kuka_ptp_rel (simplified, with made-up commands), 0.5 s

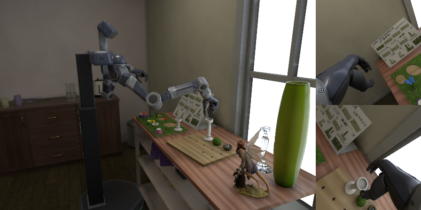R joints 48 62 -37 52 59 -78 -43, 617 -430 207, 1 0 -100, 90 43 1, 64, tips 15 7 124, 24 86 125, 6 87 125, -10 40 66, -21 40 59. L joints 83 38 -46 135 56 -92 3, 402 300 334, 34 -4 -94, -93 11 -34, 28, tips 15 -26 124, 23 -68 125, 6 -69 125, -10 -41 66, -21 -39 59. Torso joints 652. Base. Camera -204 -1652 638, 34 90 -25, 93 -36 -2

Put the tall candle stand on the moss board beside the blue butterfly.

R: PTP_REL {A1 -0.36, A2 0.36, A3 0.31, A4 -2.41, A5 0.12, A6 1.02, A7 -1.32}
R: GRIP(64.6)
L: GRIP(28.1)
